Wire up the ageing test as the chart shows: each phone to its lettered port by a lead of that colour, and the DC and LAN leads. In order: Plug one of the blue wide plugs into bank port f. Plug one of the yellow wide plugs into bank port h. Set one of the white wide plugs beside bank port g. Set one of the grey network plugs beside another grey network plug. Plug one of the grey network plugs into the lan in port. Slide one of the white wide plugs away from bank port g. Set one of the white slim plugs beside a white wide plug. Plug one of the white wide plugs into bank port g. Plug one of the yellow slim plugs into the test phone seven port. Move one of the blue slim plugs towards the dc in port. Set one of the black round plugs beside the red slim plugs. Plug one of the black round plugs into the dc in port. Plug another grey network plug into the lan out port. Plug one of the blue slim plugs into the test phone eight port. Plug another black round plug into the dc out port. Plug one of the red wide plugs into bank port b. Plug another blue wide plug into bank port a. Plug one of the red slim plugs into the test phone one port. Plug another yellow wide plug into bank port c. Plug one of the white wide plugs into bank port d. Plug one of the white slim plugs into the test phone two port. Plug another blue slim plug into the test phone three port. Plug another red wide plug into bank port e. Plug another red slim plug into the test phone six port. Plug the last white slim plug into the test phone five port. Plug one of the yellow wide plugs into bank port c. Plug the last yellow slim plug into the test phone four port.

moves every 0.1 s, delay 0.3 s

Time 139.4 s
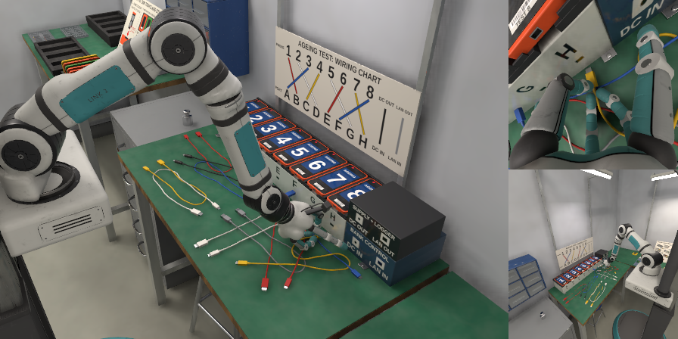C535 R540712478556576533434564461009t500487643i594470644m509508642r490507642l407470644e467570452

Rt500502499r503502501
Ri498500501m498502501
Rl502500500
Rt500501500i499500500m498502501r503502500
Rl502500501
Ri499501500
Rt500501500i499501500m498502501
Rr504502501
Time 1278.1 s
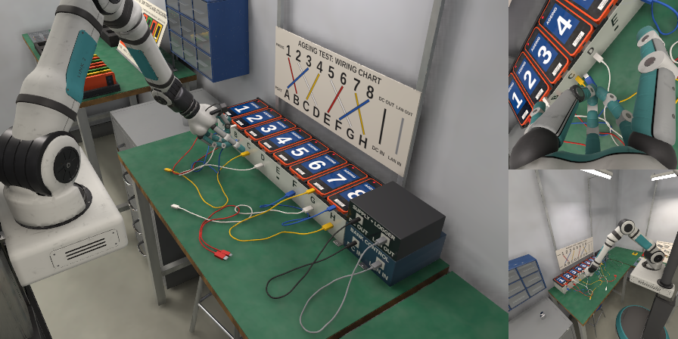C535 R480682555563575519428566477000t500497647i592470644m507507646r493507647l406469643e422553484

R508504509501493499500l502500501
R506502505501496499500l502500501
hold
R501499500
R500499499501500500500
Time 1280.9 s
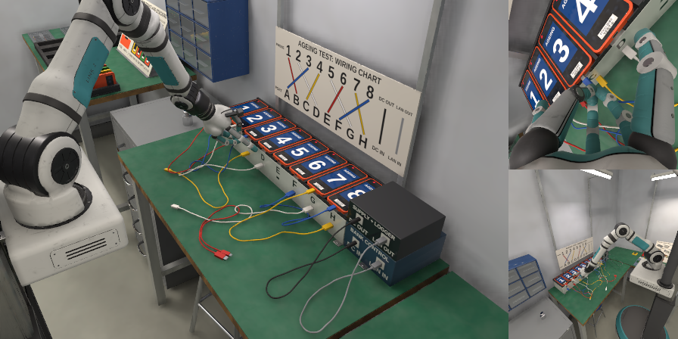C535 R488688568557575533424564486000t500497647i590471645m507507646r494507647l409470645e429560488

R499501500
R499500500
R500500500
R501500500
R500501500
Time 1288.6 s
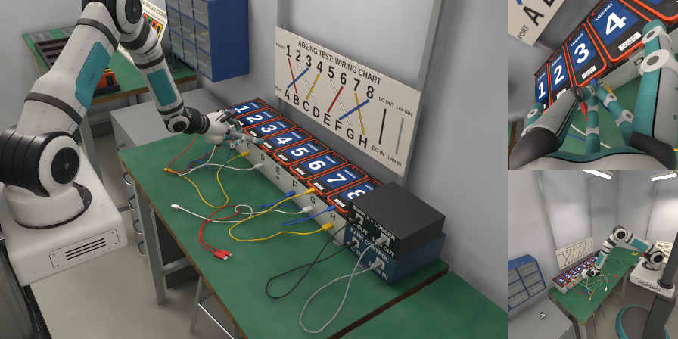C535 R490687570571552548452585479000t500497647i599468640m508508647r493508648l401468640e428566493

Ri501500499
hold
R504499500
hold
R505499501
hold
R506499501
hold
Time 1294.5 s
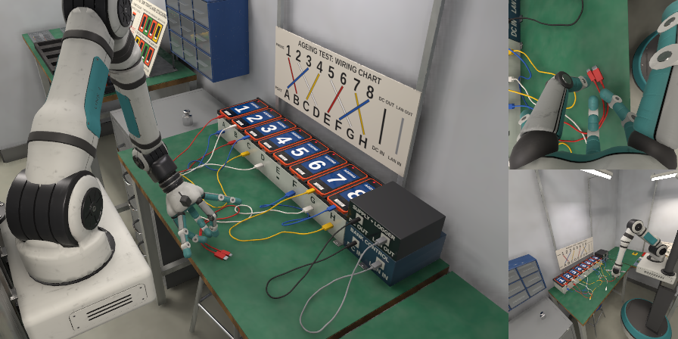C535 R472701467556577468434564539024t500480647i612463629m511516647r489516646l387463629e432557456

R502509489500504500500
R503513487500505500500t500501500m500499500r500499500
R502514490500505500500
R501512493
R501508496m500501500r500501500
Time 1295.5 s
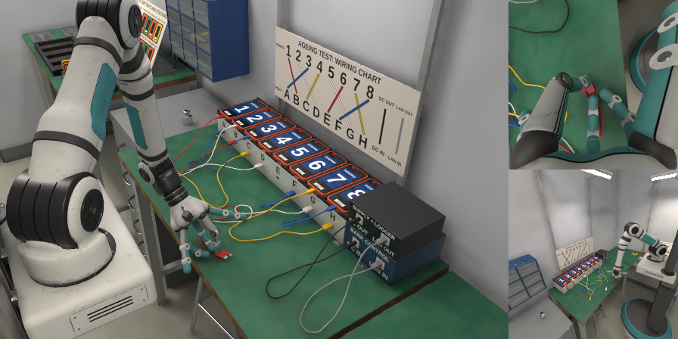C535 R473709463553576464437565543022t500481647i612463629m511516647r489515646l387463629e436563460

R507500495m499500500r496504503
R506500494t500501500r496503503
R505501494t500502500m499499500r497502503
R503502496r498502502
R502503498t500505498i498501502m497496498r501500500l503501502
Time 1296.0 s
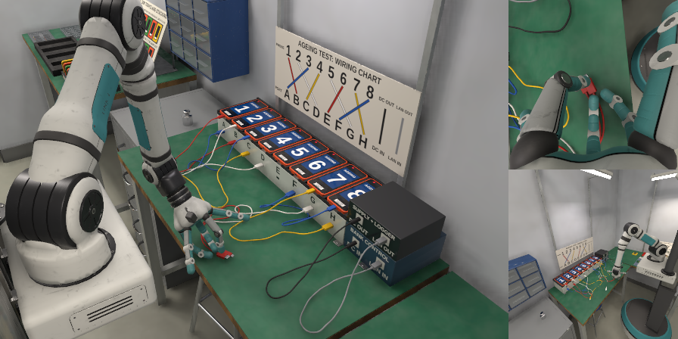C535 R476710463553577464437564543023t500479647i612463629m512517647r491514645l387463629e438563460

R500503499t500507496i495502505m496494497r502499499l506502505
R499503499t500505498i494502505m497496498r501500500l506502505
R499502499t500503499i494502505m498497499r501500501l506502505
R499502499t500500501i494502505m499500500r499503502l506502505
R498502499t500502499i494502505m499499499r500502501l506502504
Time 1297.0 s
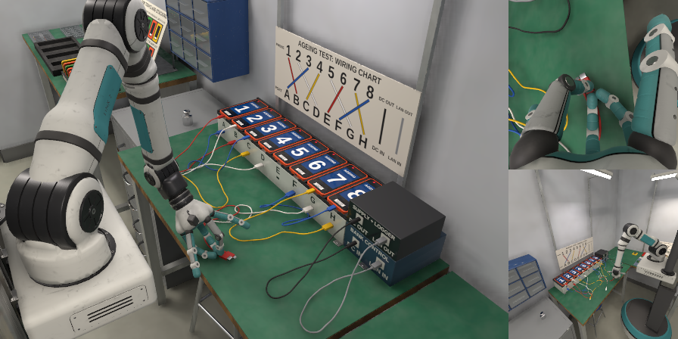C535 R476712462553576464437565543006t500488644i601467639m507509643r493507642l399467638e438565461

Rm499501500r501504502l505502503
Ri497501501
Rt500501500i497501501l502501501
Ri497501501
Ri498501501
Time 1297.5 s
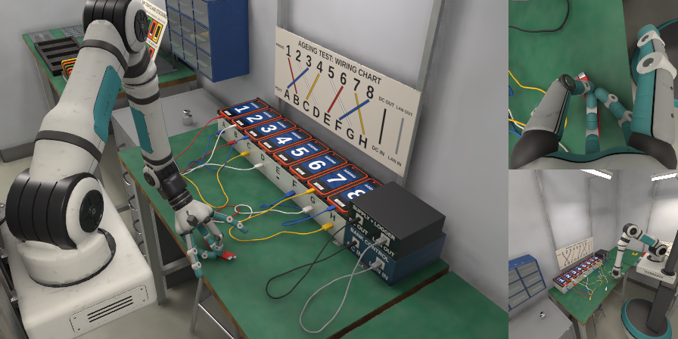C535 R476712462553576464437565543004t500489643i593470643m507507643r493505641l409470644e438565461

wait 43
R500500498
R500498498
R499495497
R499492497r500503502
R499489497
R499488497
R499489497t500496504i524492484m501503503r499503503l477492484
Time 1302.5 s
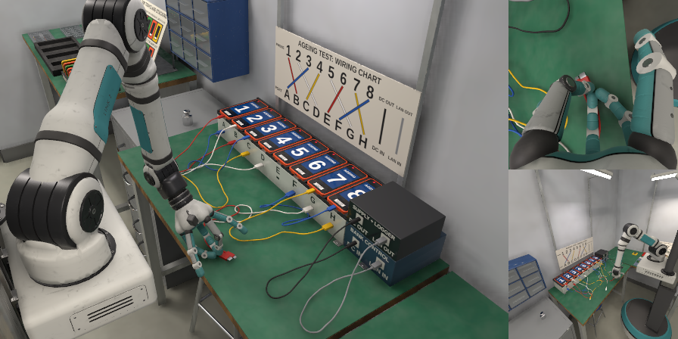C535 R476711462553576464437564543005t500490643i589471645m507509643r493507643l411471645e438564461

R500493498t500498504m500501503r500501503
R500497499t500500503r501500502
Rt500504501m498497501r503497501l493498494
Rt500505500m497496500r503496500
Rt500506500m497496500r504495500
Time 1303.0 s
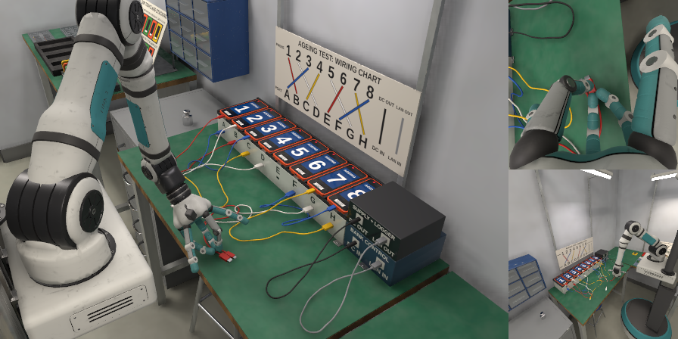C535 R476706461553577464437564543010t500487646i607466635m508511646r492511646l394465635e437560457

Rt500505499m495494501r505494501
Rt500498499m497497501r503497501
R501499498m499501498r500502498
R502499497t500500499m498500497r500502499
R503499497500501500500t500498500m500503497r498506499
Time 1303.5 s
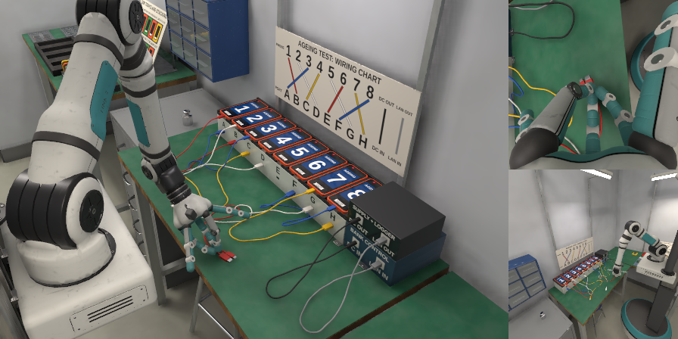C535 R476706461553576464437564543001t500494647i613464629m507507649r494507649l388463629e437560457

R504499497t500499501m499501499r501501499
R504500497500501500500t500495501m501504500r500503498
R503500497500501500500t500498500m500502500r501500498
R503499497500501500500t500496500m502504500r499503499
R503499496500501500500t500499500m500501500r500501500
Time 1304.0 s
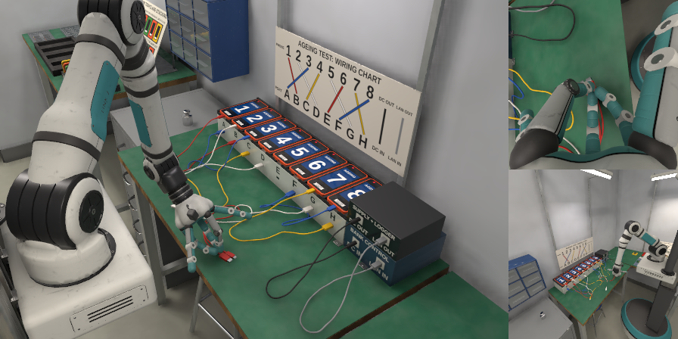C535 R477706460553576463437565544005t500490646i613464629m507507647r492509648l388463629e438560457

R503499496500501500500t500496500m502503500r498503500
R503500497500501500500t500499500m501501500r499501500
R502501498t500496500m503504500r497504500
R501503498t500494500m504506500r496506500
R501503498r497505500
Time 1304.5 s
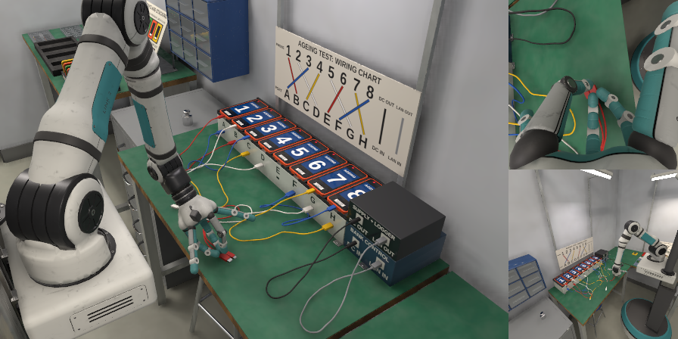C535 R479706459552576462438565545011t500487647i613464629m508511647r492511647l388463629e440560457

R500503499m502503500
R499502498
R498501497
R496501495
R495500493r500503501
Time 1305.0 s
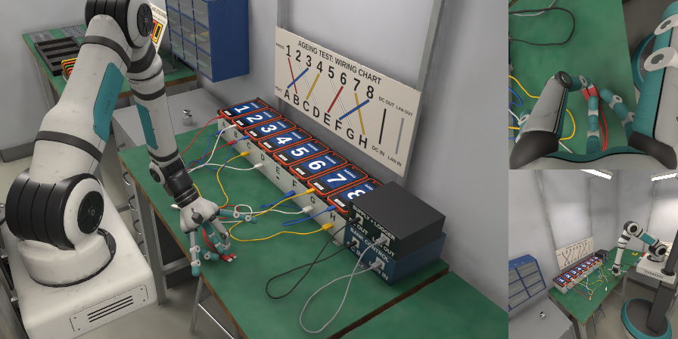C535 R480708459552576461438565545025t500479647i613464629m512517647r488516646l388463629e441561458

R495500493
R496499494501501500500t500499500m501501500r499505502
R497496496r498505502
R498494498500502500500t500498500m501501500r498505501
R496493504499504500500m501501500r499502500
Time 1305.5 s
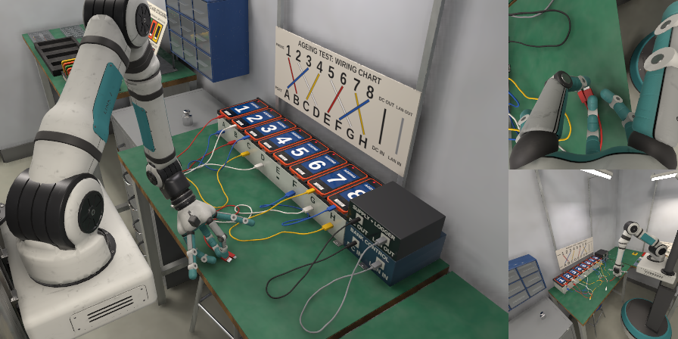C535 R478708457552576462438565545024t500479647i613464629m512517647r488515646l388463629e440561458

R495494510500506500500m501501500r499500499
R495495512500506500500
R496496510500505500500m500501500
R497497506500503500500
hold
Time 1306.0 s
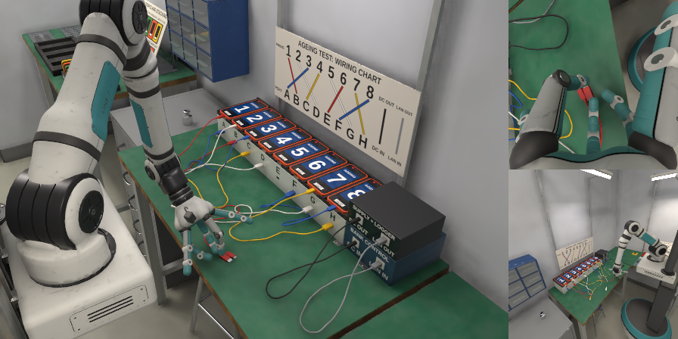C535 R476706458550576459441564549030t500477647i613464629m514518647r486520647l388463629e439560457

hold
hold
hold
R504501496500498500500t500501500m500499500
R508502493500495500500t500502500m499499500r501499500
R510503492500494500500t500502499
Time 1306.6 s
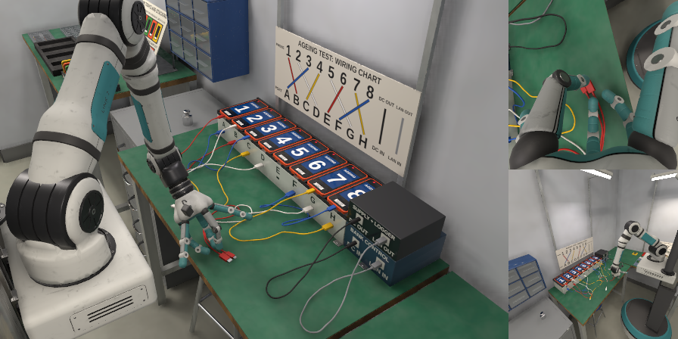C535 R475705461547576456444565551031t500477647i613464629m514519647r486519646l388463629e438560457

R511503492500494500500t500505497i498500501m497496498r503497498l503501503
R508504494501495500500t500501500i500499500m499499500r501498500l499500500
R504504496t500501500i500500499m499499500r501499500l500500501
R501503498t500503499i496501503m498497499r502497499l504501503
R500503499t500498501i501500499m501501501r500500501l500500499
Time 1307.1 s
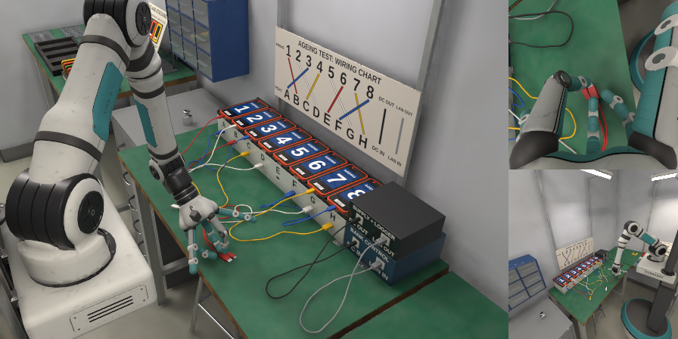C535 R479707459551576460439564546025t500481645i611464630m512517646r488517645l389464630e441560457

R499502498l497499497
R498501496l498499498
R497501495m501501500r498504502l498499498
R496501494r499505502l496499496
Rr499507503l496499496
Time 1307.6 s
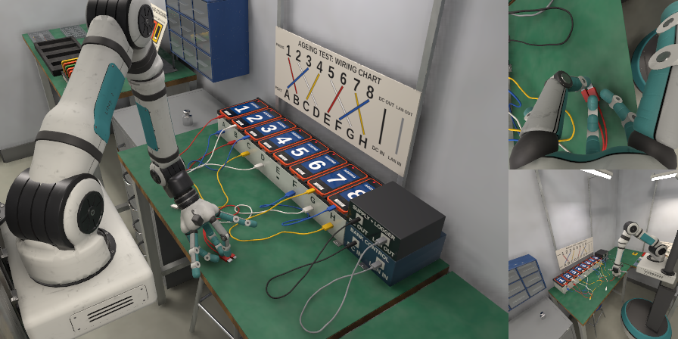C535 R480709458552577462439564546024t500479646i612463629m512517647r488514645l391464632e441562458

Rr500508503
Rr500509503l497499498
Rr500510503
Rr500511503l496499496
Rr501512504
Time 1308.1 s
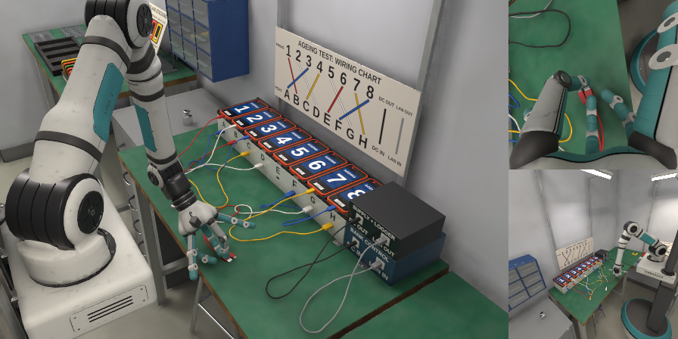C535 R479709457552577462439564546025t500479647i613463629m513517647r487512645l391465633e441561458

Rr501513504
hold
Rr500514504
hold
Rr497514505
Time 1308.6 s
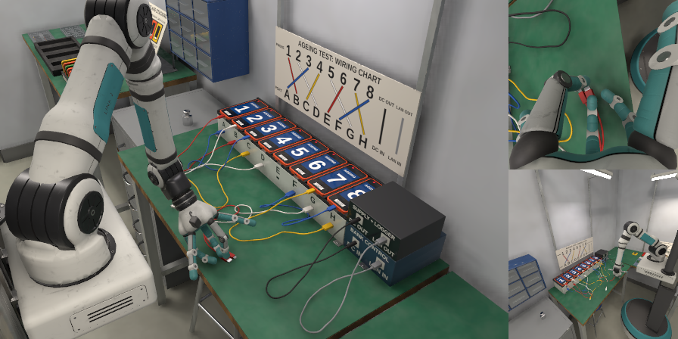C535 R479709457552577462439564546025t500479647i613463629m513517647r488513645l387463629e441561458

Rr496514505
Rr494514505
hold
R500500499t500501500r495506504
R500497500m500499500r494507504
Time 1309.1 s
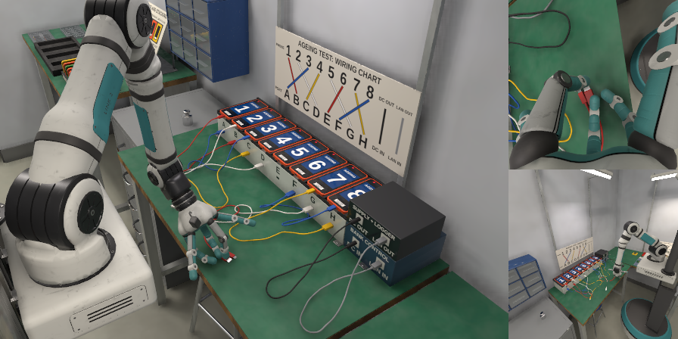C535 R479709457552577462439564546025t500479647i613463629m513517647r492516645l387463629e441561458

R500495501
R499494503r495506503
R498495506500501500500r498500501
R498497510500502500500m499499500r499498500
R498500511500502500500r502496498
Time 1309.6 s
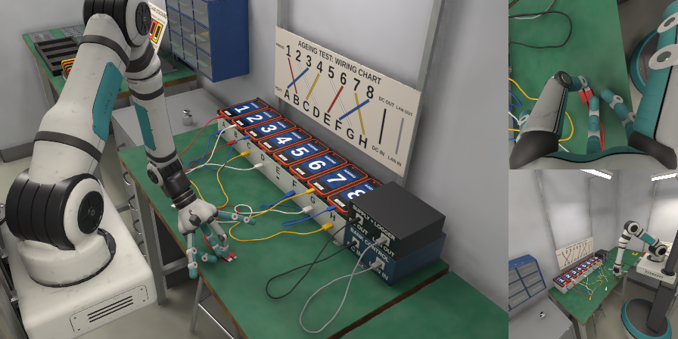C535 R479707457551577462439564546027t500479647i613463629m513517647r488520648l387463629e441560457

R499503508500502500500m499500500r502496498
R500504504
R500504500
R500504499
R500503499
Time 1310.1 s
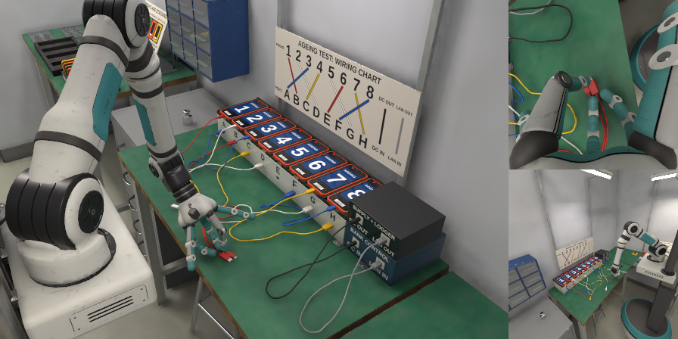C535 R478707462550577460440564548025t500479647i613463629m512516647r488517647l387463629e440561458

R499502498
R498501497
R498500496
R498499495
R497499494
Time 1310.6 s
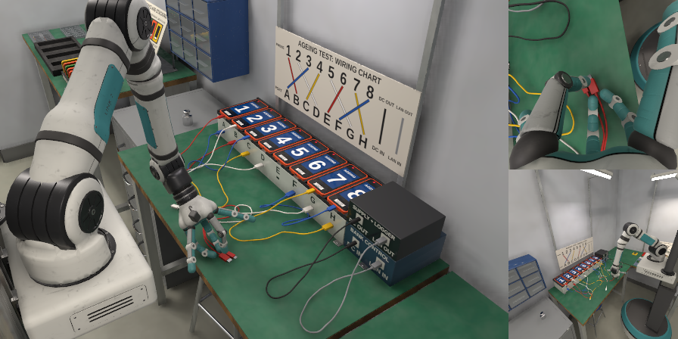C535 R478709462550577460440564548024t500479647i613463629m512516647r488516646l387463629e440563459

R497499495
R498499496
R499499497
hold
R499500498
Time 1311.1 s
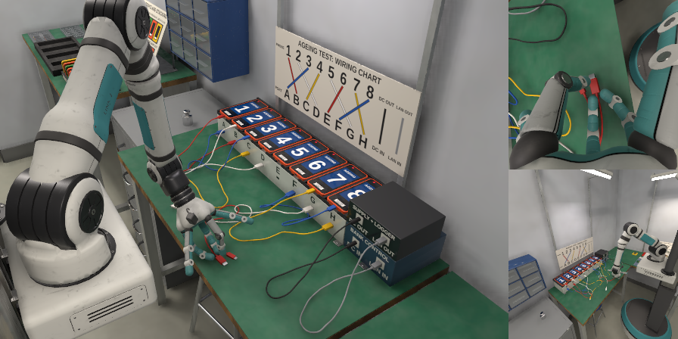C535 R476709460550577460440564548024t500479647i613463629m512516647r488516646l387463629e439563459

hold
hold
R500499499500501500500
R500499499500504500500r500501500
R500498500500509500500
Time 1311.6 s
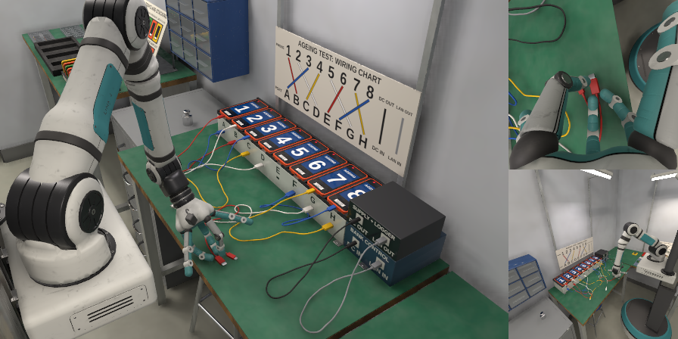C535 R476710460550577460440564548024t500479647i613463629m512516647r488516646l387463629e439563459

R500498501500513500500
R501499502500514500500
R501501501500511500500
R501502499500507500500t500502500m500499500r501499500
R501502498t500503499i499500501m499498499r501498499l501500501
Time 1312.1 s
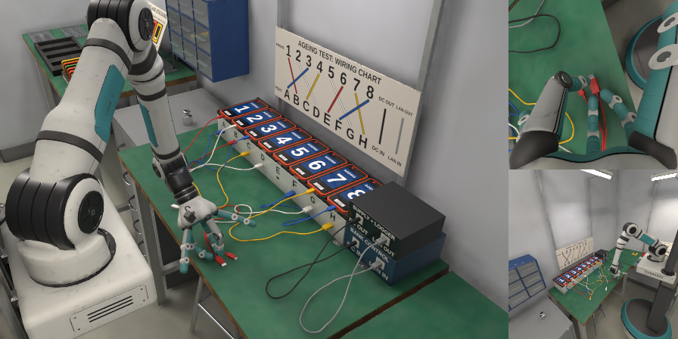C535 R476709460544577453448564556025t500480647i613463629m512516647r488516646l387463629e441564459

R500502498t500501500i500501500m499499500r500499500
Rt500501500i500501500
R500501498t500503498i498501502m498498499r502498499l502501502
R500502499t500507497i495501504m497496498r504496498l506502505
R499502499t500505498i494501505m498497499r503498499l506502505
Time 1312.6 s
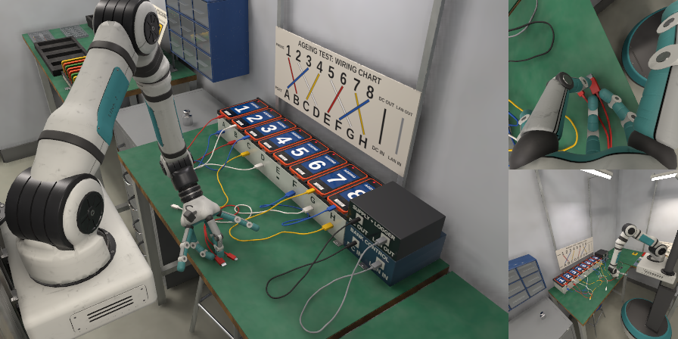C535 R476710460540577449453564560021t500481646i612464629m511514646r488514646l387463629e443566460

R499502499t500504498i494502505m498497498r503498498l506502505
R499502499t500501500i494502505m499499500r502500500l506502505
R498502499t500496503i506498495m501502502r499504502l494498495
R498502499t500499503m500500502r501502503
R499503499t500501502m500500502
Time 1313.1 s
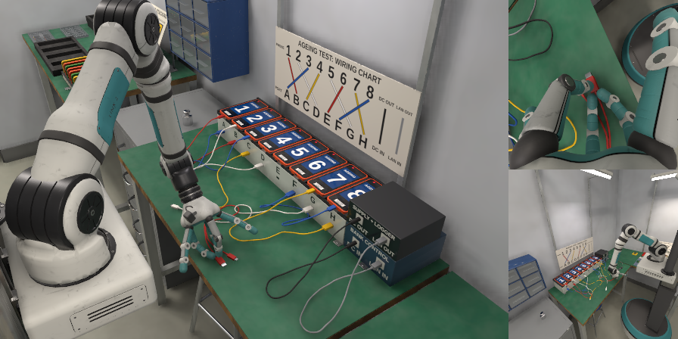C535 R476711461540577450453564561010t500488643i606466635m508511644r490510644l394466635e443566461

R499503499t500504500m499500502r503501502
Rt500505500m498500502r504501502
Rt500505500m498500502r504501502
Rt500504500m497499501r505500501
Rt500505500m496498502r506500501
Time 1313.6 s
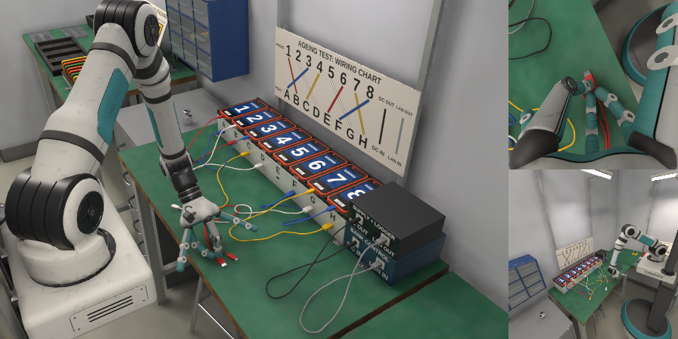C535 R476712462540577449453564561006t500488646i612463629m507507645r490506645l388464630e443567461

R500501497t500505500m495498503r507498503
R500498497t500506500m495497502r507498502
R500496497t500508499m494497499r508497499
R500493497t500509498m496499499r506499499
R500489498t500511493i498501502m494495496r508495496l502500501
